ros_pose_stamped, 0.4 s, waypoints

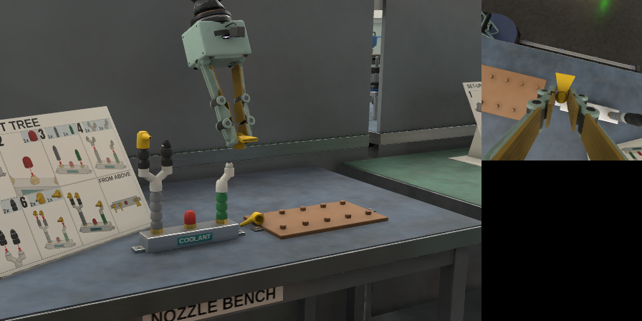R 496 804 1027, -39 -6 -92, -11 99 -2, 24. Base. Camera -731 1467 1263, 86 -47 -21, -48 -88 1
pose: {position: {x: 0.4956, y: 0.8044, z: 1.0271}, orientation: {x: 0.050, y: -0.979, z: 0.019, w: 0.198}}
gripper: {position: 0.0237}
base: {forward: 0.0000, left: 0.0000, turn_left: 0.000}

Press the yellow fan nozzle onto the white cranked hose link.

pose: {position: {x: 0.5042, y: 0.8231, z: 1.0116}, orientation: {x: 0.001, y: -0.980, z: -0.001, w: 0.199}}
gripper: {position: 0.0000}
base: {forward: 0.0000, left: 0.0001, turn_left: 0.000}
